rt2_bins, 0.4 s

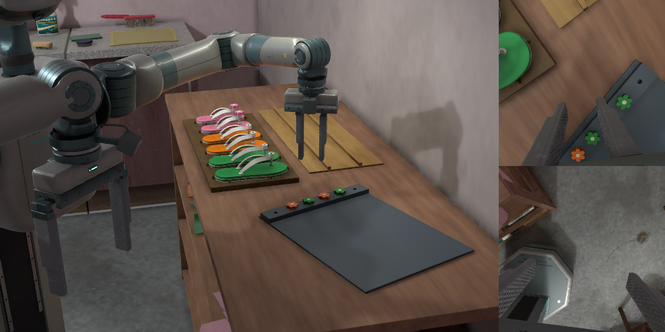R 474 -291 250, 0 0 -100, 0 -100 0, 128. L 431 553 108, 0 0 -100, 96 28 0, 41. Base. Camera 1112 -925 753, -47 80 -38, 87 49 -3

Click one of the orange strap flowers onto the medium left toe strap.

0 128 128 128 128 128 128 0 160 103 104 128 127 131 174 128 128 128
